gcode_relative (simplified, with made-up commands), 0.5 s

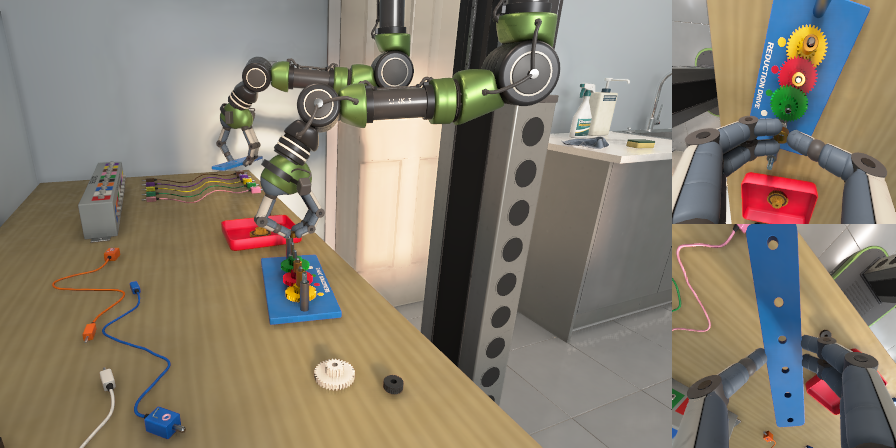R 424 -368 145, -2 1 -100, -77 64 2, 33, tips 0 -26 145, 12 25 147, -12 25 146. L 424 105 89, -9 0 -100, 100 1 -9, 5, tips 0 12 129, 12 -11 130, -12 -11 131. Base. Camera 649 807 374, -38 -86 -33, -92 40 2

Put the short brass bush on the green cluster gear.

T1 G91 G1 X0.0 Y0.0 Z0.0 A0.0 B0.0 C0.0 S18.3
T2 G91 G1 X1.8 Y7.7 Z-11.1 A-0.2 B0.1 C0.4 S0.0
